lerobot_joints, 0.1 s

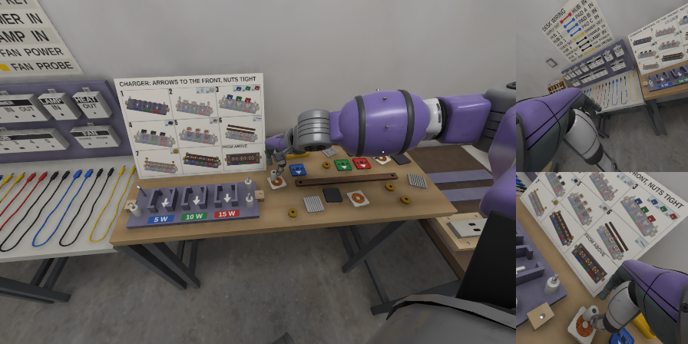R joints 90 77 -88 122 39 -54 66, 466 -297 67, 0 0 -100, 100 -6 0, 17, tips 15 24 125, 15 69 125, 7 43 74, -10 40 66. L joints 125 116 -46 138 112 -94 27, 240 360 377, 0 0 -100, -100 0 0, 96, tips 15 12 123, 21 -106 124, 4 -106 125, -13 -107 122. Torso joints 442. Base. Head -32 49. Camera 148 -41 503, 56 -35 -75, -53 -85 0
{"right_j1.pos": 90.1, "right_j2.pos": 76.8, "right_j3.pos": -87.7, "right_j4.pos": 121.7, "right_j5.pos": 38.7, "right_j6.pos": -54.2, "right_j7.pos": 66.0, "right_grip.pos": 18, "right_thumb_x.pos": 15.0, "right_thumb_y.pos": 24.0, "right_thumb_z.pos": 124.8, "right_index_x.pos": 15.1, "right_index_y.pos": 68.9, "right_index_z.pos": 125.3, "right_middle_x.pos": 6.7, "right_middle_y.pos": 43.2, "right_middle_z.pos": 74.2, "right_ring_x.pos": -9.9, "right_ring_y.pos": 40.0, "right_ring_z.pos": 66.0, "left_j1.pos": 125.1, "left_j2.pos": 115.9, "left_j3.pos": -45.8, "left_j4.pos": 137.9, "left_j5.pos": 112.3, "left_j6.pos": -94.4, "left_j7.pos": 27.3, "left_grip.pos": 100, "left_thumb_x.pos": 15.1, "left_thumb_y.pos": 12.0, "left_thumb_z.pos": 123.1, "left_index_x.pos": 21.1, "left_index_y.pos": -105.7, "left_index_z.pos": 124.2, "left_middle_x.pos": 4.0, "left_middle_y.pos": -106.2, "left_middle_z.pos": 125.3, "left_ring_x.pos": -12.5, "left_ring_y.pos": -106.9, "left_ring_z.pos": 121.5, "t1.pos": 441.7, "forward.pos": 0.0, "left.pos": 0.0, "turn_left.pos": 0.0, "pan.pos": -31.8, "tilt.pos": 48.7}

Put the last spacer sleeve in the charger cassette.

{"right_j1.pos": 89.5, "right_j2.pos": 76.1, "right_j3.pos": -87.9, "right_j4.pos": 121.0, "right_j5.pos": 37.8, "right_j6.pos": -54.6, "right_j7.pos": 66.7, "right_grip.pos": 18, "right_thumb_x.pos": 15.0, "right_thumb_y.pos": 23.8, "right_thumb_z.pos": 124.8, "right_index_x.pos": 14.9, "right_index_y.pos": 69.0, "right_index_z.pos": 125.2, "right_middle_x.pos": 6.6, "right_middle_y.pos": 43.1, "right_middle_z.pos": 74.3, "right_ring_x.pos": -9.9, "right_ring_y.pos": 39.8, "right_ring_z.pos": 65.8, "left_j1.pos": 125.1, "left_j2.pos": 115.9, "left_j3.pos": -45.8, "left_j4.pos": 137.9, "left_j5.pos": 112.3, "left_j6.pos": -94.4, "left_j7.pos": 27.4, "left_grip.pos": 100, "left_thumb_x.pos": 15.1, "left_thumb_y.pos": 12.0, "left_thumb_z.pos": 123.1, "left_index_x.pos": 21.1, "left_index_y.pos": -105.7, "left_index_z.pos": 124.2, "left_middle_x.pos": 4.0, "left_middle_y.pos": -106.2, "left_middle_z.pos": 125.3, "left_ring_x.pos": -12.5, "left_ring_y.pos": -106.9, "left_ring_z.pos": 121.5, "t1.pos": 441.7, "forward.pos": 0.0, "left.pos": 0.0, "turn_left.pos": 0.0, "pan.pos": -31.6, "tilt.pos": 48.6}
